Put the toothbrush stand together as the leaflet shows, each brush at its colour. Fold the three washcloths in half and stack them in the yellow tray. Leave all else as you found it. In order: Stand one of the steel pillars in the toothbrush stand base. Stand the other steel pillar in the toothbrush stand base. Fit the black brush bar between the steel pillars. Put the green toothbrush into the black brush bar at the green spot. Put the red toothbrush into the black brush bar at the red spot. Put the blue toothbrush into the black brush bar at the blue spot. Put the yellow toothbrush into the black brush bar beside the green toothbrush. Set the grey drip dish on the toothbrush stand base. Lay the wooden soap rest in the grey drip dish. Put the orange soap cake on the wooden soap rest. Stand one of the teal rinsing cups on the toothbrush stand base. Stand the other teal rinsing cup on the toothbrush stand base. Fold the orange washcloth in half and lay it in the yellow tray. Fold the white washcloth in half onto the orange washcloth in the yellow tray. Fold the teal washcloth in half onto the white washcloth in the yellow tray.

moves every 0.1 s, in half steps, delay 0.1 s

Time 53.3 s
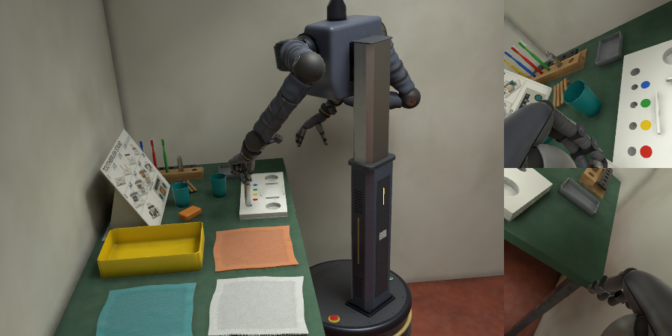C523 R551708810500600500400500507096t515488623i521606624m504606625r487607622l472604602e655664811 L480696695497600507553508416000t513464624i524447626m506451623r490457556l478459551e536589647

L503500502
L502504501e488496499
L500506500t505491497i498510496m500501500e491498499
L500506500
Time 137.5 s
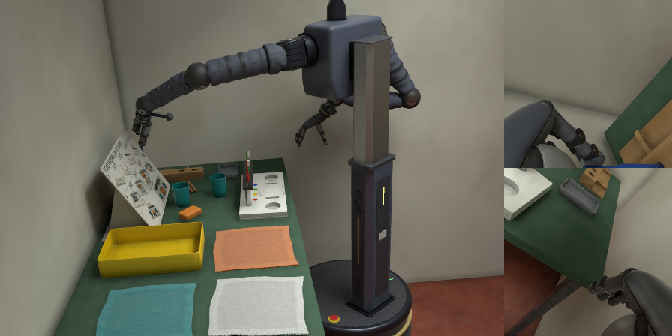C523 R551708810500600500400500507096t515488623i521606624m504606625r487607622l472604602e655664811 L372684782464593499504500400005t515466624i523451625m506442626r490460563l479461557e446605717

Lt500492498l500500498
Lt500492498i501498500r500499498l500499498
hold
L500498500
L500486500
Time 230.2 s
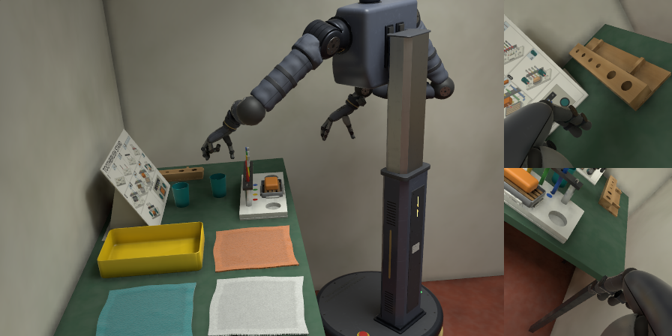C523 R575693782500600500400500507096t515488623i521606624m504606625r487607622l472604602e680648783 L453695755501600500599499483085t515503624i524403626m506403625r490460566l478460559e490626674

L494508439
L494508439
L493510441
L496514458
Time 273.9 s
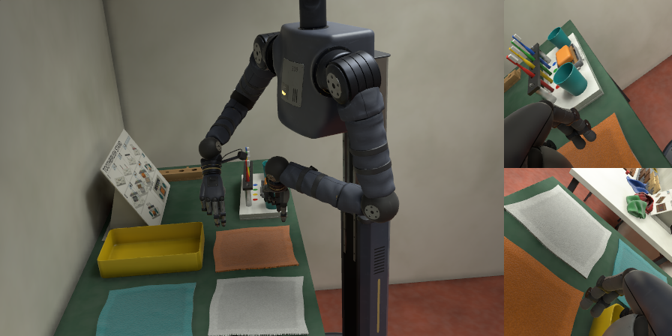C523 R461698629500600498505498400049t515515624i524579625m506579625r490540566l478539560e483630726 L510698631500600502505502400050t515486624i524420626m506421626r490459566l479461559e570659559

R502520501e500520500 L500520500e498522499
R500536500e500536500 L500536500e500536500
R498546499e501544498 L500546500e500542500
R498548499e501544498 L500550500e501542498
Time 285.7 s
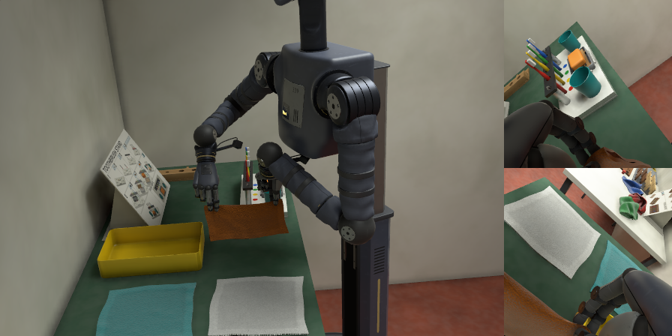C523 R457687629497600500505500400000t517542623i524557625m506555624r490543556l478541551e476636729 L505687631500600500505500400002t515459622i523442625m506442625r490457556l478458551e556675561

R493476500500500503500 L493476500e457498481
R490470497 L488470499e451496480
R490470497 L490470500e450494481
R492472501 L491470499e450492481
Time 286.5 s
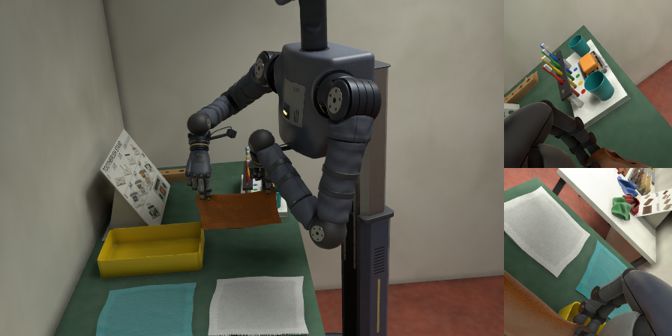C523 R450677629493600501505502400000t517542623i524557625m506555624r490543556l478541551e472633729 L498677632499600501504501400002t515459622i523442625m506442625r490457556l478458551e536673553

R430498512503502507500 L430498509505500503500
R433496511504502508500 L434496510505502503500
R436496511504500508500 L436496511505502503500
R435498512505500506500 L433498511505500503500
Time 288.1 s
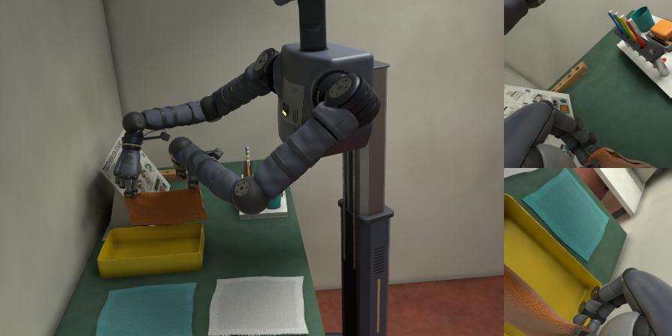C523 R391677641480597514501514401000t517542623i524556625m506555624r490543556l478541551e455633713 L440677643493599514502514401002t515458622i523441625m506442625r490457556l478458551e490643551

R465502504505500503500 L465504504503500502500e481472506
R465506504 L465506504504500501500e480472508
R467508506503502502500 L467506506e482474512
R477516505 L476514503e486480510
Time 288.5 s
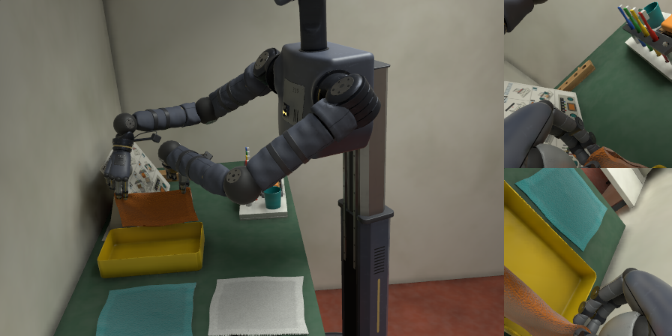C523 R383679643479596517500517401000t517542623i524556625m506555624r490543556l478541551e451633707 L431678644493598517502517402002t515458622i523441625m506442625r490457556l478458551e484636553

R487522501 L489524502e492486504
R494526501 L494528501e493488503
R494524501 L494526501e495490504
R497516500 L497516500e496494502
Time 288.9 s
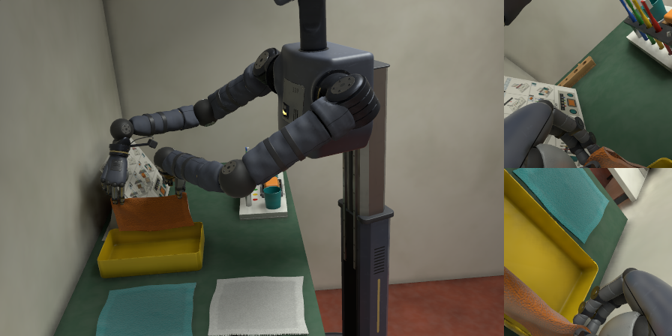C523 R381683643479596517500518402000t517542623i524556625m506555624r490543556l478541551e450634705 L429683645493598517502517401002t515458622i523441625m506442625r490457556l478458551e483633554

R500506500
hold
hold
hold
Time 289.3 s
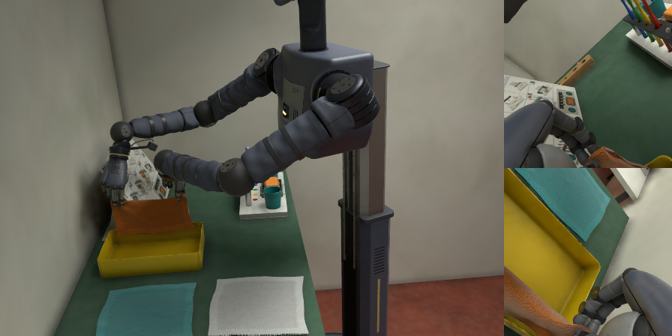C523 R380685643478596517500517402000t517542623i524556625m506555624r490543556l478541551e451635705 L429685645493598517502517402002t515458622i523441625m506442625r490457556l478458551e482632555

hold
hold
hold
hold
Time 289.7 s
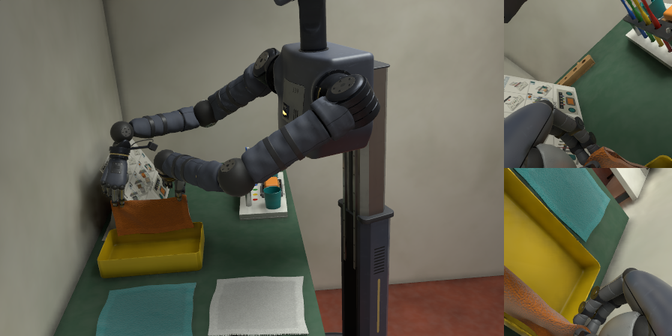C523 R380685643478596517500517402000t517542623i524556625m506555624r490543556l478541551e451635705 L429685645493598517502517402002t515458622i523441625m506442625r490457556l478458551e482632555

hold
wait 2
R501508498 L501508498
R501518498 L501518498
R502522497 L502522497
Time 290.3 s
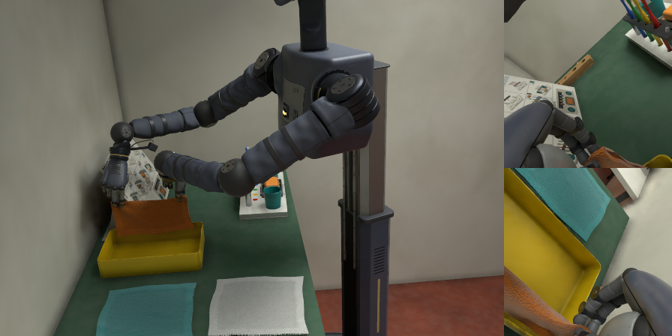C523 R380686643479596517500517402000t517542623i524556625m506555624r490543556l478541551e451635705 L429686645493598517502517401002t515458622i523441625m506442625r490457556l478458551e482633555

R502522497 L504520498
R504520498 L502520497
R504520498 L502520497
R502520497 L502520497
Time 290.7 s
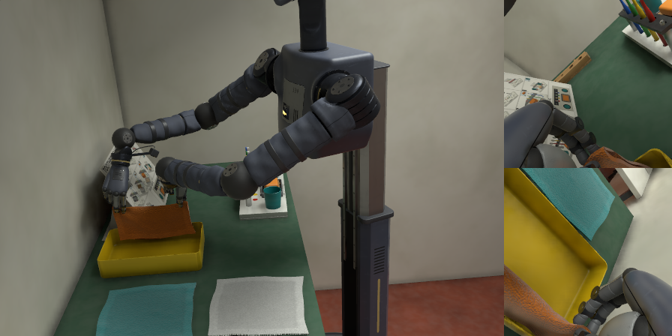C523 R381691642479596517500517402000t517542623i524556625m506555624r490543556l478541551e452638704 L429691644493598517502517402002t515458622i523441625m506442625r490457556l478458551e484636556

R502518494 L501518496
R500518493 L502518494
R500518493 L500518493
R501516488 L501518488
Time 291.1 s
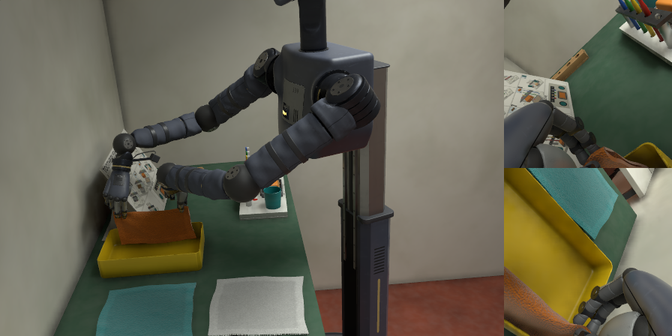C523 R381695641479596517500518402000t517542623i524556625m506555624r490543556l478541551e452639702 L429696643493598517502517402002t515458622i523441625m506442625r490457556l478458551e485638556

R500516483 L502514484
R502516480 L501514478
R502514480 L501516478
R501516478 L502518480
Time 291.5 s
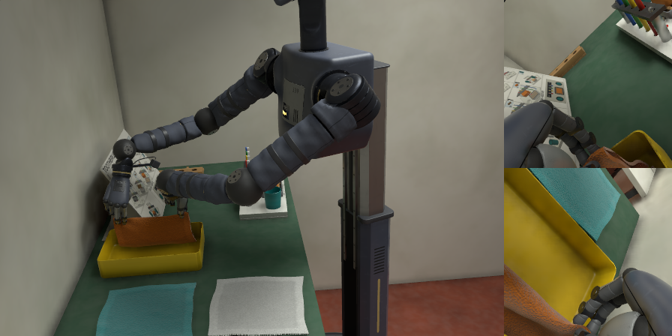C523 R381699637479596517500518402000t517542623i524556625m506555624r490543556l478541551e452641699 L429699639493598517502517402002t515458622i523441625m506442625r490457556l478458551e486640554

R501518478 L502518480
R502518480 L501518478
R501516478 L501516478
R501516478 L501516478
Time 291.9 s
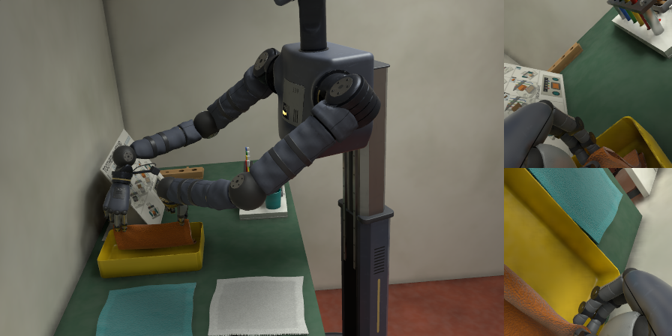C523 R381703633479596517500518402000t517542623i524556625m506555624r490543556l478541551e451643695 L430703634493598517502517402002t515458622i523441625m506442625r490457556l478458551e488642552

R501518478 L501518478
R501518481 L502520480
R501516481497500500500 L501518481
R501518481 L500516483499500502500
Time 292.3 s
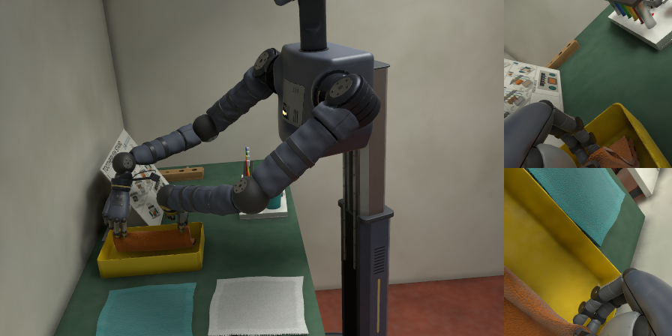C523 R382707628479596516500517401000t517542623i524556625m506555624r490543556l478541551e451645691 L430707630493598517502517402002t515458622i523441625m506442625r490457556l478458551e490643550

R500518483 L500518483
R501518481 L501520481
R501518481500498500500 L501518481498500499500e502500494
R501518481 L501518481e500498493
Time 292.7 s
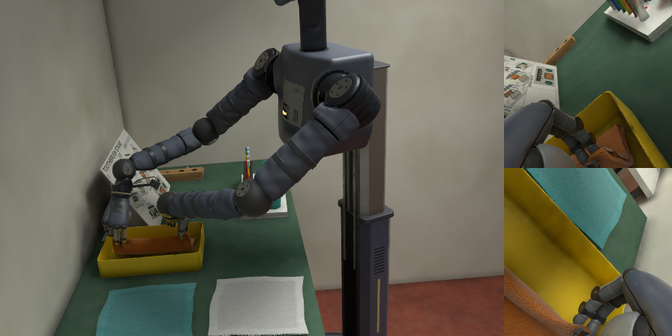C523 R382711624479596516500516401000t517542623i524556625m506555624r490543556l478541551e451646687 L430711626493598516502516401002t515458622i523441625m506442625r490457556l478458551e491644549

R500516483497500500500 L500516483e503502495
R501510491 L503510490
R502502497
hold
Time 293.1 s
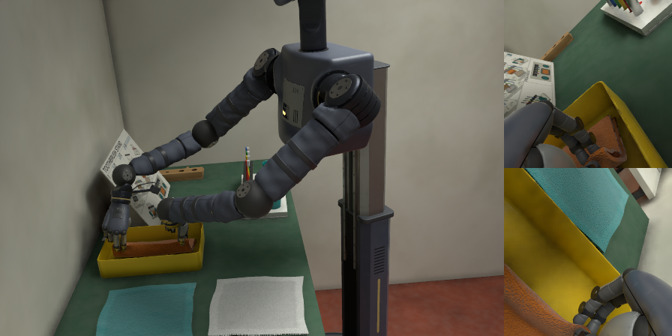C523 R382713622479597515500515401000t517542623i524556625m506555624r490543556l478541551e451647685 L430713624493598516502516401002t515458622i523441625m506442625r490457556l478458551e492645548

hold
R500506493 L500506493
R500514486 L500514486497500500500
R500516483 L500518483
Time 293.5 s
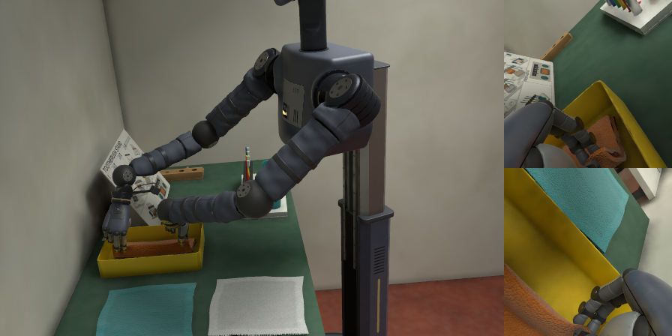C523 R382715620479597515500515401000t517542623i524556625m506555624r490543556l478541551e451647683 L430715622493599515502515401002t515458622i523441625m506442625r490457556l478458551e492645548

R502514484497500500500 L502516484
R502516484 L502514484
R500516486 L500516486497498500500
R500512486497498500500 L500514486
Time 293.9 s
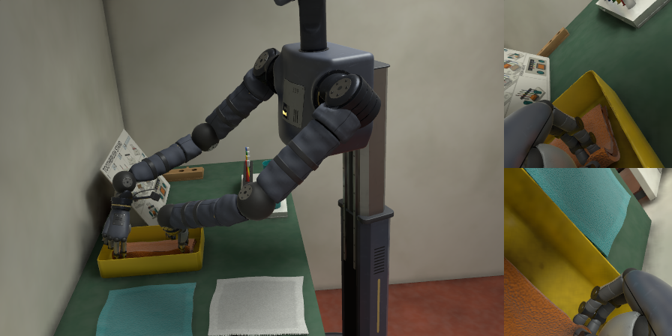C523 R382718617479597514500514401000t517542623i524556625m506555624r490543556l478541551e451648680 L430718619492599514502514401002t515458622i523441625m506442625r490457556l478458551e493646548

R501510488 L501512488498500499500
R501510491 L501510488498500499500
R501510488 L501508491497500500500
R500506493498500499500 L500506493
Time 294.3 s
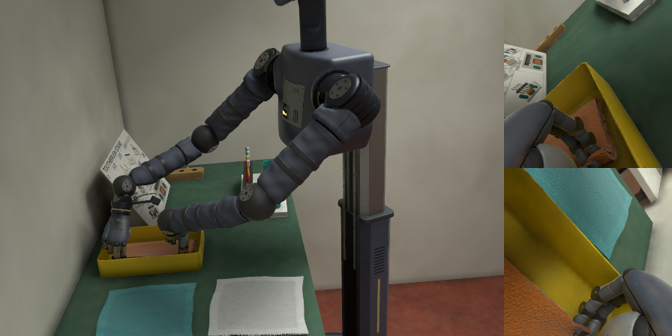C523 R382720615478597512501513401000t517542623i524556625m506555624r490543556l478541551e451649677 L430720617493599513503513401002t515458622i523441625m506442625r490457556l478458551e493647548

hold
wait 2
Rt500514495i498491497m500494497r500500501 Lt502488495i499509497m500508496
Rt499503499i499499499m500501499r500498503l500500502 Lt501498499i500502499m500502498r500501502l501502502
Rt498491501i499506500m500508501r500497506l501498507 Lt500509501i500495500m500495500r500502507l500501504
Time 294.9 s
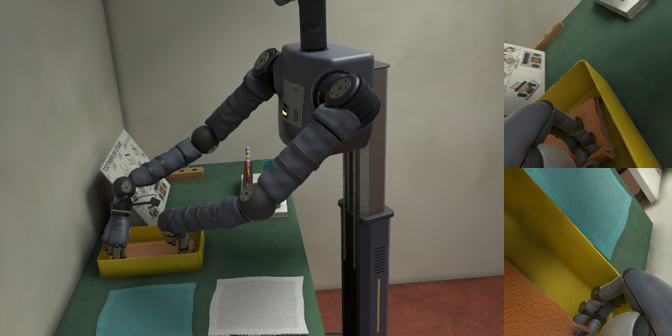C523 R382721614479597511501512401000t517542623i524557625m506555624r490543556l478541551e451649676 L430721616492599512503512401002t515459622i523441625m506442625r490457556l478458551e493647548

Rt498486502i500509500m500510501r500498508l500499505 Lt499513502i500493500m500492500r500502509l500502505
Rt498485502i500509500m500510501l500499503 Lt499514502i500493501m500492501
Rt499492501i500504500m500505500r500500504l500500502 Lt500507501m500496501r500500504l500500502
Rt500498500m500501500 Li500499500l501500502
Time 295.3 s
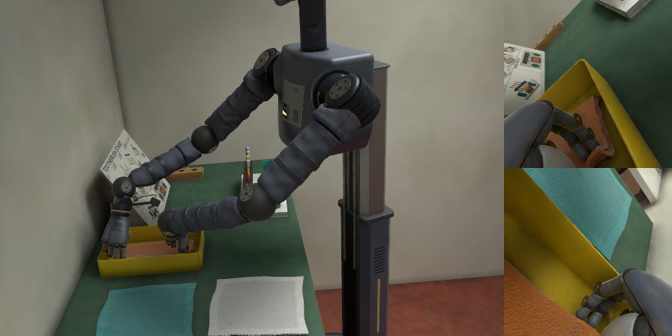C523 R382721614479597512501512401024t515527625i524566625m506567625r490540565l478540557e451649676 L430721616492599512503512401024t515473624i523434626m506434625r490460565l478461557e493647548

hold
Rl501500501 Lm500501500l501500502
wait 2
R501496498l500499501 L501494498
R501490498499500502500 L501490496
R500488497 L501490496498500499500
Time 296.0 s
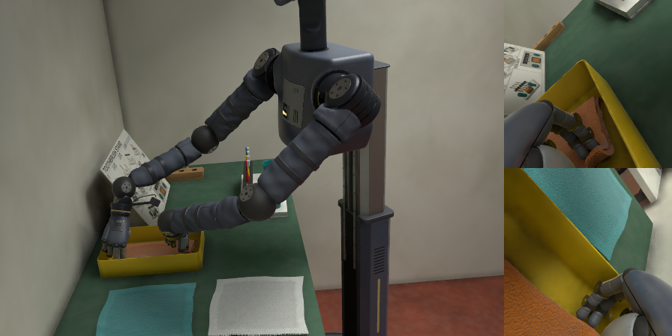C523 R382720614479597511501512401023t515528625i524566625m506566625r490540566l479539559e451649676 L430720616492599512503512401023t515473624i523434625m506434626r490460566l479460559e493647547

R500490497 L501488498
R501490496498498499500 L501488498497500500500
R502488497 L501488496
R501480496496500499500 L501482496497500500500
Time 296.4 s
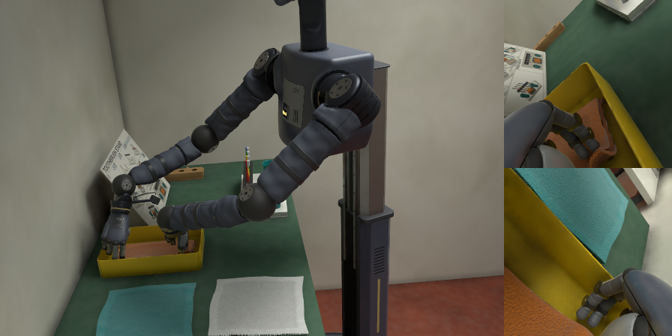C523 R382718613479597511502511401023t515528625i524566625m506566625r490540566l479539560e451649677 L430718615493599510503511401023t515473624i523434625m506434626r490460566l479460559e493646545

R500474493494500501500 L500474493496500499500
R501472491496500499500 L500470493496500499500
R501470491496498499500 L500470493496500499500
R503462492493498500500 L503464492493500500500e490474476
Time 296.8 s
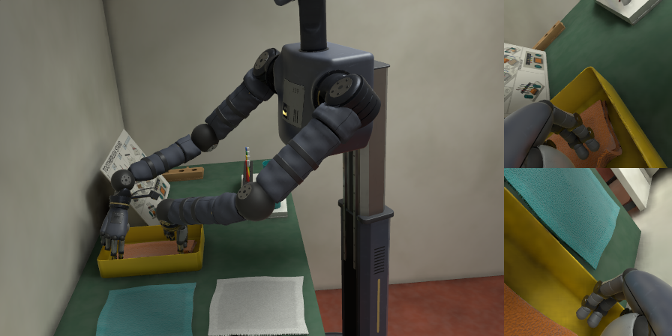C523 R382713612479597507502508400023t515528625i524566625m506566625r490540566l479539560e450648679 L430713614493599508503508400023t515473624i523434625m506434626r490460566l479460559e492643542

R505456493493498500500 L506458492493500500500e488468472
R506454492493498500500 L506454492493498500500
R506458492491498499500 L507458490491498499500
R505474493 L503472495
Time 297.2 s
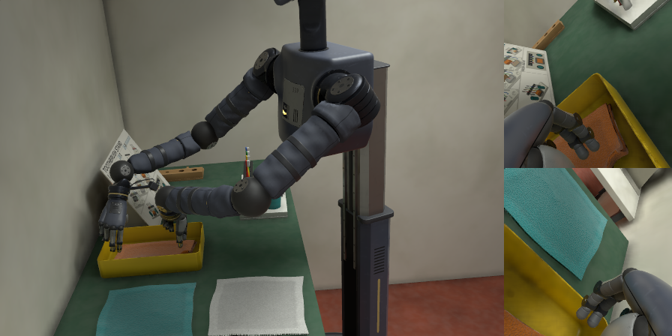C523 R383704610479598502504503400023t515528625i524566625m506566625r490540566l479539560e450647682 L431704612493600502504503400023t515473624i523434625m506434626r490460566l479460559e490637536

hold
L500500500
hold
L500502503
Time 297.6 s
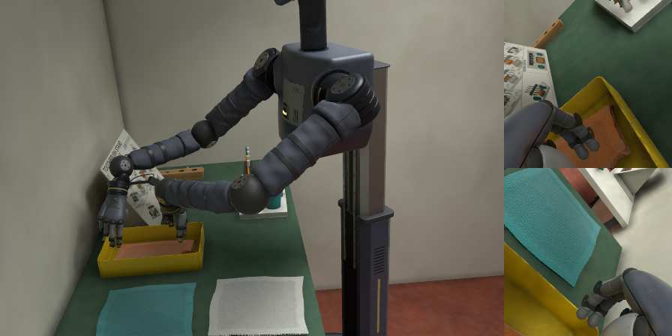C523 R383701609479598500504500400023t515528625i524566625m506566625r490540566l479539560e450646683 L432701611493600500504500400023t515473624i523434625m506434626r490460566l479460559e489635534

L502514518503502500500
L502526536504502501500
L502532546507500500500
L501532547509500501500
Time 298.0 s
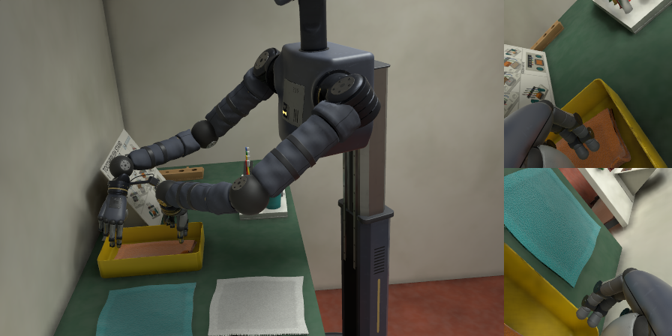C523 R384701609479598500504500400023t515528625i524566625m506566625r490540566l479539560e450646683 L432704615493600502503502400023t515473624i523434625m506434626r490460566l479460559e489637538

L502532546509500501500
L503532541507500500500
L502530528504500501500
L502526514
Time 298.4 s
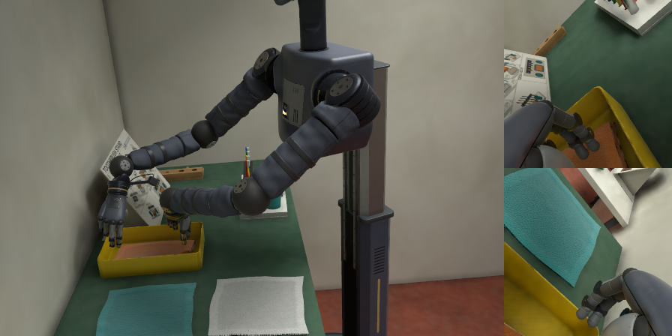C523 R384701609479598500504500400023t515528625i524566625m506566625r490540566l479539560e450646683 L432711625493599508503508400023t515473624i523434625m506434626r490460566l479460559e490642547

L500524507502500501500
L501526506
L503526507502500501500
L501522506502500501500
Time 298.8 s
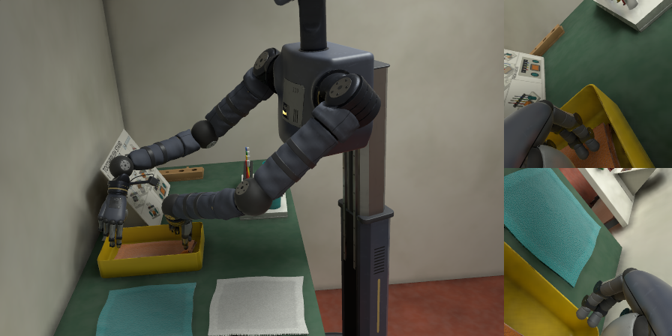C523 R384701609479598500504500400023t515528625i524566625m506566625r490540566l479539560e450646683 L432717628493599509503510401023t515473624i523434625m506434626r490460566l479460559e492646553

L501514496
L500504486
L501502478
L501502478
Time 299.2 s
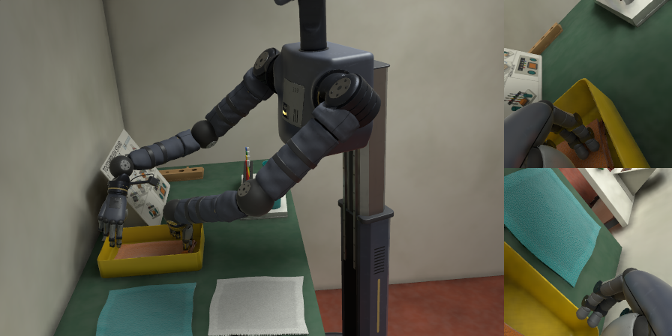C523 R384701609479598499504500400023t515528625i524566625m506566625r490540566l479539560e450646683 L432720626492599510503510401023t515473624i523434625m506434626r490460566l479460559e493647553

L501502478
L501500481
L501502481e500496483
L501502478
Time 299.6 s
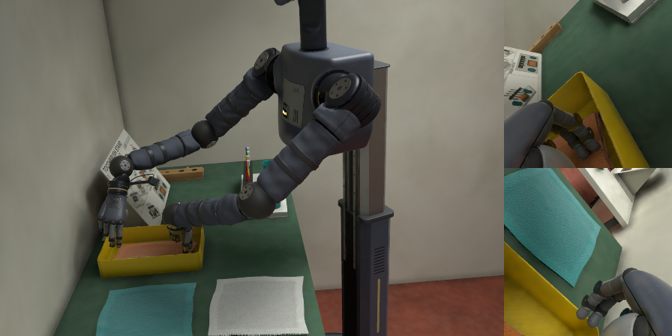C523 R384701609479598499504500400023t515528625i524566625m506566625r490540566l479539560e450647683 L433720622493599510503510401023t515472624i523434625m506434626r490460566l479460559e493647549

L501500478
L501500481
L500490486498500499500
L501478491496500499500
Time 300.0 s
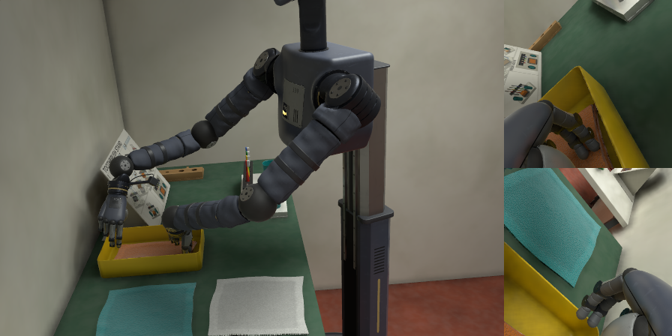C523 R384701609479598500504500400023t515528625i524566625m506566625r490540566l479539560e450647683 L433720618493599510503510401023t515472624i523434625m506434626r490460566l479460559e494646546

L500472493
L500470493496500499500
L500466493496500499500
L500460490494500501500
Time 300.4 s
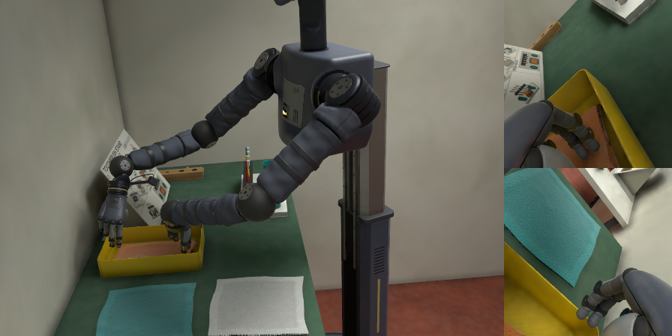C523 R384701609479598499504500400023t515528625i524566625m506566625r490540566l479539560e450647683 L433714616493600507503507400023t515472624i523434625m506434626r490460566l479460559e492643541

L499458487493500500500
L501458488494500498500
L502458487494500498500e487470476
L501460488494500501500
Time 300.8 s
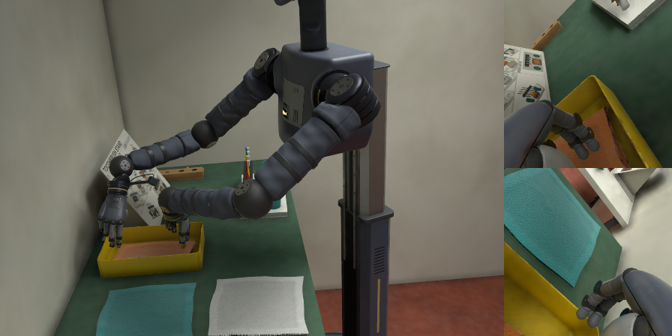C523 R384701609479598499504500400023t515528625i524566625m506566625r490540566l479539560e450647683 L433705613493600502503502400023t515472624i523434625m506434626r490460566l479460559e490637536

L500476493
L501494498498500499500
hold
hold
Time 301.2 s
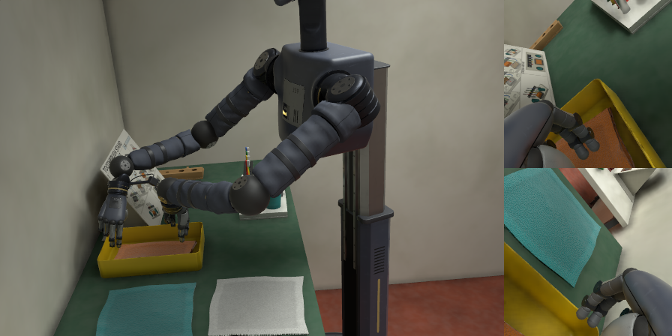C523 R384701609479598500504500400023t515528625i524566625m506566625r490540566l479539560e450647683 L433701612493600500503500400023t515472624i523434625m506434626r490460566l479460559e489635534

R527494475500502497500t500496500i500504500m500504500 L525494471t500505500i500495500m500495500
R555490451499502494500t500488500i500513500m500513500 L551490443501502498500t500513500i500487500m500487500
R570488437499502494500t500487500i500513500m500513500 L563488429m500487500
R570488437502502494500t500491500 L566488432500502497500t500508500i500492500e546488425
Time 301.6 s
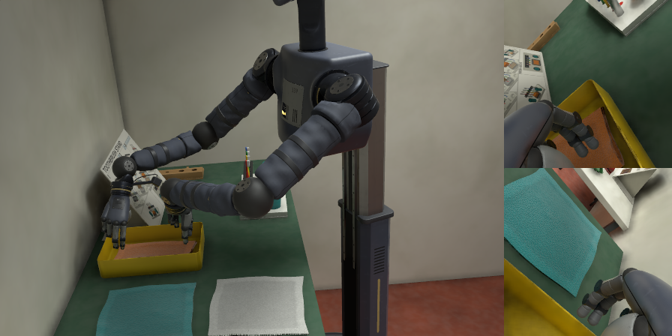C523 R391700603482598499503500400038t515520625i524574625m506574625r490540566l479539560e452649682 L440700604494600500503500400039t515480624i523426625m506426626r490460566l479460559e496635523

R572496443502502494500 L570496437501502496500e550488430
R574506447499502494500 L573506442501502496500
R577510447499502494500 L579510444500502497500
R581508445499502494500 L581510442500502497500
